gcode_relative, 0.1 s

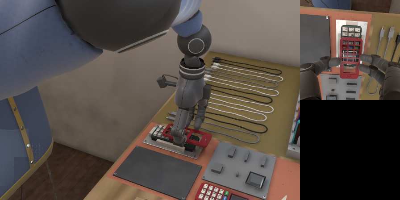R 538 247 33, 0 1 -100, 7 100 1, 48, tips 0 -36 159, 15 35 161, -15 35 161. Camera 709 -463 573, -31 80 -52, 93 37 1

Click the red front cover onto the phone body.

G91 G1 X-6.6 Y0.2 Z-0.2 A0.0 B0.0 C0.0 S33.0
